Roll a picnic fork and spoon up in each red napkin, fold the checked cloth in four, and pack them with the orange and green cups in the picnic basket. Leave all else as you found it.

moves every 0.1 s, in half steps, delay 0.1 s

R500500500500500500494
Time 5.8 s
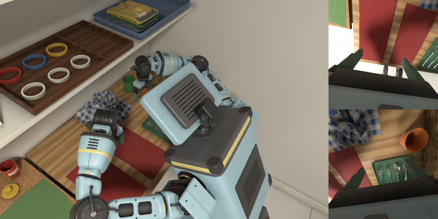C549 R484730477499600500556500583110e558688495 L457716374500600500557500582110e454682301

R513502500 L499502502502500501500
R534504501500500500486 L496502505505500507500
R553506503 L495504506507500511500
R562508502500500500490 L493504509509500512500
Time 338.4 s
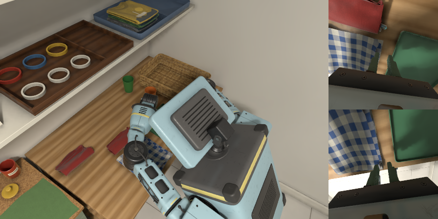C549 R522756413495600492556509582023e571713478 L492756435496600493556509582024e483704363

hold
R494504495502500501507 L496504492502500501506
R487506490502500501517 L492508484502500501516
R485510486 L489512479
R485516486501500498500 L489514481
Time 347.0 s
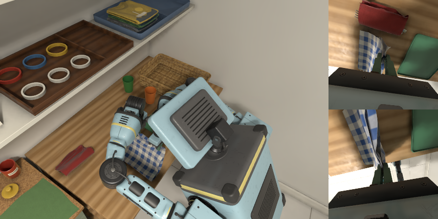C549 R507736394500600500556500583004e547697459 L479736414500600500556500583011e465697340

R493464492e501464488 L492464491
R495460496500498500500e507450488 L492460491500496500500
R497458500500494500500e507460491 L490458490500492500500e504466488
R498454503500490500500e506470492 L489454491502488501500e507454485
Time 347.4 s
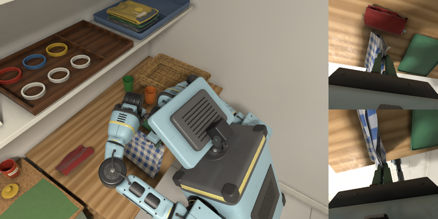C549 R506728392500600500556500583004e547689456 L477728412500600500556500583011e465693339

R497452508500486500500e509466492 L486452492502484501500e507462491
R497456510500484500500e515460494 L486454492500482500500e508472493
R497462510500482500500e512472497 L487462490500482500500
R499468512500480500500e507484498 L489468491500480500500
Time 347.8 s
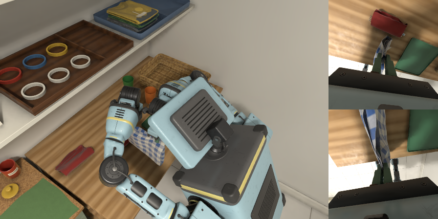C549 R505718393500600500547500588004e550681454 L475718410500600501546499589011e467685336

R499474514500478500500 L491472493500478500500
R501476518502476501500 L492478491500478500500
R502478520502476501500 L495478491499478502500
R502480520501478498500e512490507 L493480492500476500500
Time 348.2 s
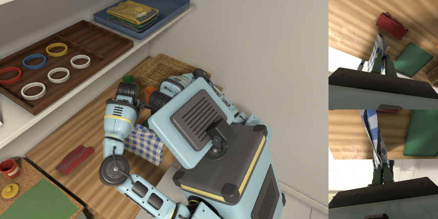C549 R505712396500600500532500595004e551679455 L473712408500600501531499595011e468681335

R501482521500476500500e514490508 L495482493500476500500
R500482523500474500500e517486508 L493482492500476500500
R501484521500476500500e513488505 L495482493500476500500
R500482520500476500500 L496482492500476500500
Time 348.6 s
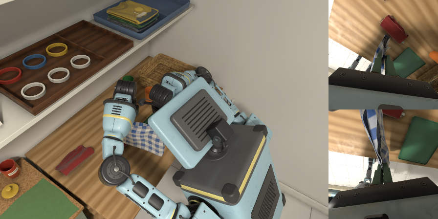C549 R505707401500600500514500599004e554677456 L471707406500600501513499599011e468679334

R500482520500474500500 L496484492500474500500
R497484520500474500500e509494505 L496484492500474500500
R497486520500476500500e516482502 L497484490500476500500
R498486522500476500500e515486504 L500486490500476500500
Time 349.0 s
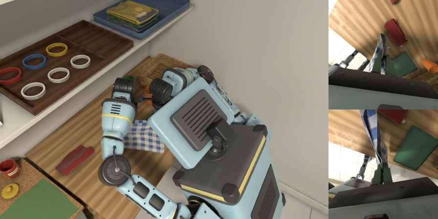C549 R505704406500600500495500600004e556676458 L471704404500600501494499600011e469677333

R498486522500474500500 L501486488500476500500
R496486522500474500500 L503486490500476500500
R494488521500476500500 L502486491500476500500
R495488519502476501500e507490501 L503488492500476500500
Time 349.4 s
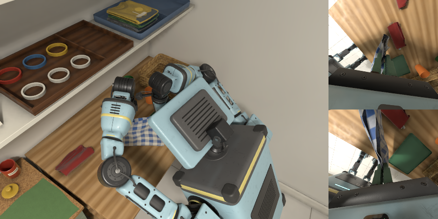C549 R505700410500600499476501597004e558675458 L471700402500600501476499597011e469674331

R495488516502476501500e514480498 L505488494500476500500
R495486516500476500500e508488499 L506488492500476500500
R494488518500478500500e502500501 L507488495500476500500
R492488517500478500500e500500500 L505488497500478500500
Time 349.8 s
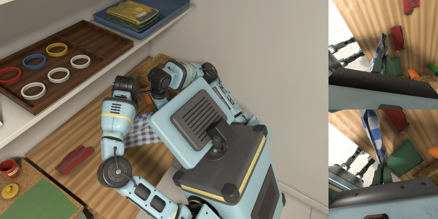C549 R504698414500600500458500591004e560673458 L472698400500600501458499591011e470672329

R493488515500478500500 L507488495500478500500
R493488515500478500500 L508488493500478500500
R492490514500478500500e502494497 L509488495500480500500
R492490514500478500500e509484495 L508490496500480500500
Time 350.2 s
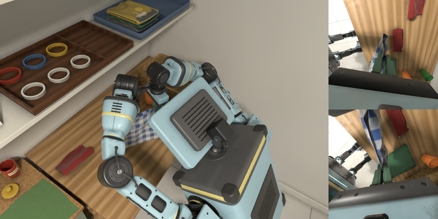C549 R502695418500600500444500583004e559673458 L473695399499600501443499582010e471670328

R493490512500480500500e507488495 L508490496500480500500e507486495
R493490512500482500500 L508490493500480500500e507484495
R493492512500482500500 L508490493500482500500
R493492509500482500500 L507492495500484500500
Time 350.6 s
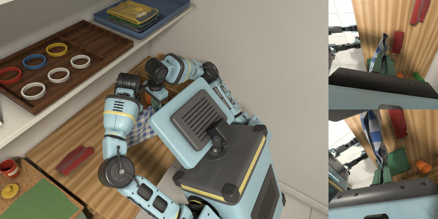C549 R500693421500600500432500573004e560671457 L475693398499600500431499572010e472668327

R493492509500482500500 L505492497500484500500
R493492509500484500500 L507492495500484500500
R494494508500486500500 L508494496500484500500
R494494508500486500500 L508494496500486500500
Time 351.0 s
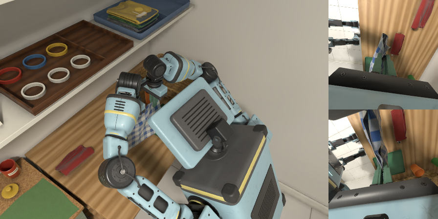C549 R499691423500600500423500564004e559671457 L477691397499600500422499563010e473666327

R495494506500488500500 L505494497500488500500
R496496505500492500500 L502496497
R499500502
hold
